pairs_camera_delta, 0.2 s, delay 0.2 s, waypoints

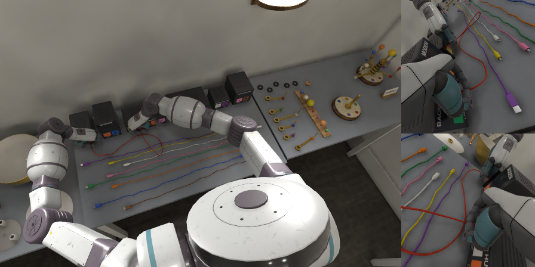R -333 -10 1378, 0 41 91, -97 24 -11, 0, tips 25 49 133, 28 68 136, 9 56 78. L -585 62 1320, -16 44 88, -90 30 -31, 0, tips 25 -48 133, 28 -68 135, 9 -54 85. Base. Camera 1269, 7 -47 -88

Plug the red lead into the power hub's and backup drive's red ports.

R: position x=-3 y=-7 z=+1 rotation rx=+2.8 ry=-1.1 rz=+0.0 thumb thumb_x=+1 thumb_y=+12 thumb_z=-6 index index_x=+2 index_y=-13 index_z=-7 middle middle_x=+0 middle_y=-1 middle_z=+1 | L: position x=+0 y=-7 z=+3 rotation rx=+2.3 ry=-0.1 rz=+1.5 thumb thumb_x=+0 thumb_y=-3 thumb_z=-1 index index_x=+1 index_y=+3 index_z=-2 middle middle_x=+0 middle_y=+0 middle_z=+2 | base forward=+0 left=+1 turn_left=+0.0
